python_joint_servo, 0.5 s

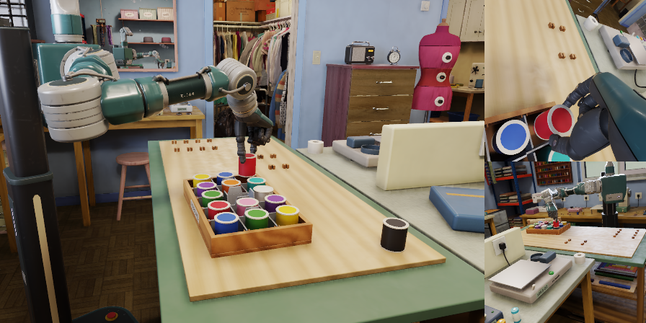R joints 103 120 -96 116 104 -65 -29, 314 -464 117, -1 1 -100, 93 38 0, 25, tips 15 19 124, 15 73 125, 7 45 63, -10 43 56, -22 42 51. Torso joints 689. Base. Camera -282 -1132 369, 63 72 -29, 76 -65 1
arm.servo_j([1.803, 2.103, -1.676, 2.020, 1.812, -1.141, -0.514])
arm.gripper.move(0.025)
arm.move_thumb(0.015, 0.019, 0.124)
arm.move_index(0.015, 0.073, 0.125)
arm.move_middle(0.007, 0.045, 0.063)
arm.move_ring(-0.010, 0.043, 0.056)
arm.move_little(-0.022, 0.042, 0.051)
torso.move(0.689)
base.move(0.000, 0.000, 0.000)

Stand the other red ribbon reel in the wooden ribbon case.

arm.servo_j([1.798, 2.117, -1.810, 2.020, 1.767, -1.012, -0.555])
arm.gripper.move(0.010)
arm.move_thumb(0.016, 0.039, 0.120)
arm.move_index(0.017, 0.054, 0.121)
arm.move_middle(0.007, 0.045, 0.062)
arm.move_ring(-0.011, 0.043, 0.056)
torso.move(0.688)
